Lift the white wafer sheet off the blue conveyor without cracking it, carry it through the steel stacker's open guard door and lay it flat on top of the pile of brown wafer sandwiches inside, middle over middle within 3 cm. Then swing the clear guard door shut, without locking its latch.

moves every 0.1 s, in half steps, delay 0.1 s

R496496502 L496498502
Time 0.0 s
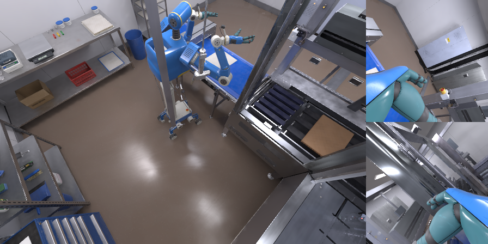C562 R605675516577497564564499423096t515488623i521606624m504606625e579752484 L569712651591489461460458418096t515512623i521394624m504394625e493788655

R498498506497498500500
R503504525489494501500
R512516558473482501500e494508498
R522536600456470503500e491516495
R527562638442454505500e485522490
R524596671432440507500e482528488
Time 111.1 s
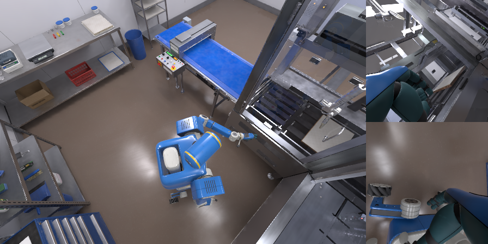C562 R540978272504568574450565443096t515488623i521606624m504606625e519852253 L655852384569572506428570495007t521456581i521434626m504434625e533831424

hold
hold
hold
Lt500500502i500498500m500499500
Lt499501515i500489502m500493501
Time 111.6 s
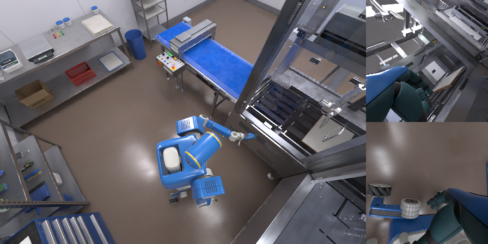C562 R540978271504568574450565443096t515488623i521606624m504606625e519852253 L656852384569572506428570495007t521456581i521433626m504434625e533831424

Lt497517537i500477502m500481503
Lt495545540i500467498m500471501
Lt496552525m500470499
Lt498537507i500485497m500478497
Li500493498
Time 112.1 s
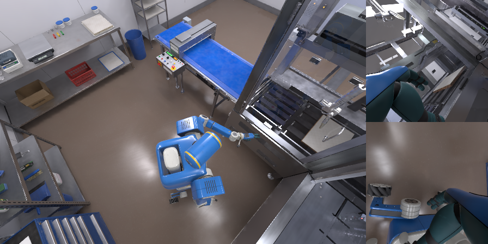C562 R540978271504568574450565443096t515488623i521606624m504606625e519852253 L656852384569572506428570495086t516500625i522399625m504401627e533831424

Lt499507498
Lt499504499
hold
hold
hold
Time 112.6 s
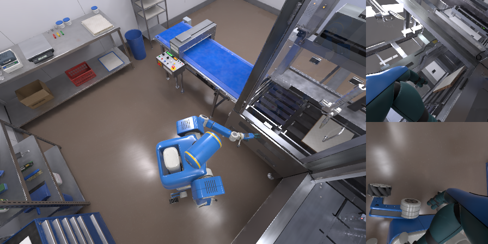C562 R540978271504568574450565443096t515488623i521606624m504606625e519852253 L656852384569572506428570495096t515512623i521398625m504394625e533831424

hold
hold
hold
hold
hold
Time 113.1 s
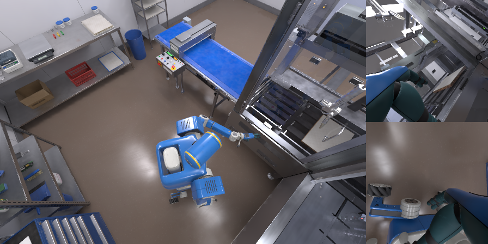C562 R540978272504568574450565443096t515488623i521606624m504606625e519852253 L656852384569572506428570495096t515512623i521398625m504394625e533831424

done
